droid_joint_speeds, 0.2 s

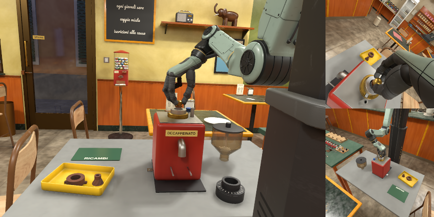R joints -17 15 97 39 -108 -78, 471 246 284, 0 0 -100, -33 94 0, 15, tips 20 39 148, 31 72 150, 8 73 149, -13 52 67. Torso joints 835. Camera -325 216 418, 97 11 -21, 12 -99 5

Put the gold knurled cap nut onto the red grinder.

[-0.01, -0.50, 0.66, -0.38, 0.84, 1.41, 1.00, 0.000, 0.000, 0.000, 0.000, 0.000, 0.000, 0.000, 0.000, 0.000, 0.000, 0.000, 0.000, 0.000]
